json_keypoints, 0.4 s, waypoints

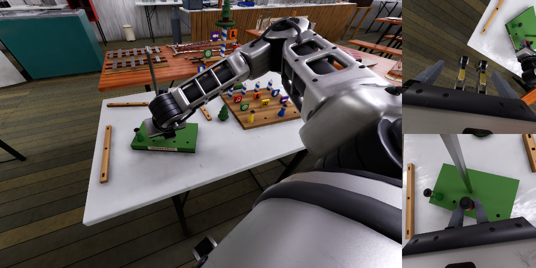R 482 -181 82, 56 -13 -82, -22 -97 0, 24. L 386 120 354, 0 0 -100, 0 -100 0, 110. Base. Head -38 45. Camera 104 -50 450, 56 -43 -71, -61 -79 0
{"right": {"points": [414.2, -165.3, 179.7, 486.5, -159.1, 81.5, 476.6, -202.2, 81.5]}, "left": {"points": [385.6, 119.5, 474.5, 385.8, 54.5, 354.4, 385.6, 184.5, 354.5]}, "base": [0.0, 0.0, 0.000], "head": [-0.656, 0.787]}

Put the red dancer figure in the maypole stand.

{"right": {"points": [431.4, -143.0, 171.0, 502.5, -141.5, 72.8, 494.9, -175.2, 72.9]}, "base": [-0.1, 0.0, 0.000], "head": [-0.653, 0.785]}
